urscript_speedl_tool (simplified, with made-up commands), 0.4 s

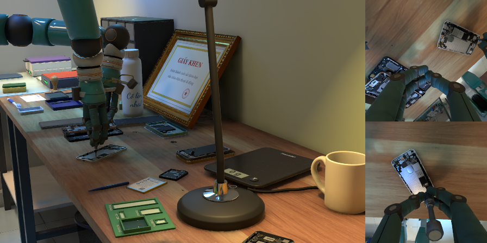R -222 339 1183, 1 100 0, 53 -1 -85, 3, tips 0 -9 145, 12 9 146, -12 13 145. L -232 335 1341, -20 95 -23, -33 -29 -90, 0, tips 0 6 145, 12 -4 146, -12 -3 146. Base. Camera 391, -1 25 97, 100 2 0

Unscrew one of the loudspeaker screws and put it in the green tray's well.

right: speedl(in_tool([-0.005, -0.003, 0.001, 0.00, 0.00, -1.32]), a=5)
right: rq_move(255)
right: set_thumb([0.000, 0.000, 0.000])
right: set_index([0.000, 0.000, 0.000])
right: set_middle([0.000, 0.000, 0.000])
left: speedl(in_tool([0.000, 0.000, 0.000, 0.00, 0.00, 0.00]), a=5)
left: rq_move(255)
left: set_thumb([0.000, 0.000, 0.000])
left: set_index([0.000, 0.000, 0.000])
left: set_middle([0.000, 0.000, 0.000])
set_base([0.000, 0.000, 0.000])
